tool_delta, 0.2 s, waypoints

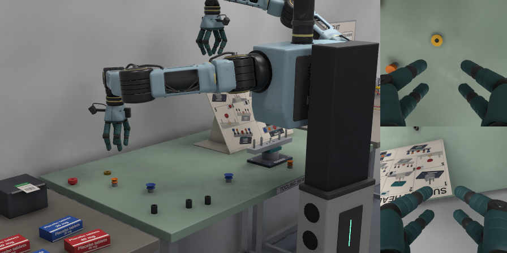R 81 229 2012, 0 100 0, -80 0 -60, 27, tips 19 -21 131, 19 22 131, -19 22 131, -19 -21 131. L -237 500 1715, 1 100 0, 21 -1 98, 42, tips 19 29 130, 19 -29 131, -19 -29 131, -19 29 131. Base. Camera 602, 0 25 97, 100 0 0

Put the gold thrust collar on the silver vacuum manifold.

R500500500500500500501i500500500m500500500r500500500 L518490529500502504499t500500500m500500500r500500500 B500500500
